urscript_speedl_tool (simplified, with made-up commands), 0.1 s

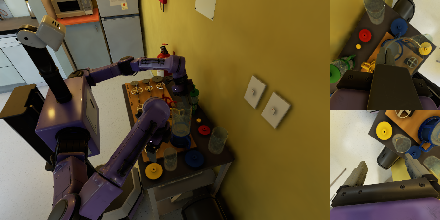R -39 572 369, 0 100 0, 47 0 89, 94. L 98 577 618, 29 90 -31, -74 0 -68, 5. Base. Camera 818, -2 70 71, 100 3 0

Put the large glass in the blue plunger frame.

right: speedl(in_tool([0.000, 0.000, 0.000, 0.00, 0.00, 0.00]), a=5)
right: rq_move(0)
left: speedl(in_tool([0.015, 0.004, 0.010, -0.19, 0.04, 0.36]), a=5)
left: rq_move(255)
set_base([0.000, 0.000, 0.00])
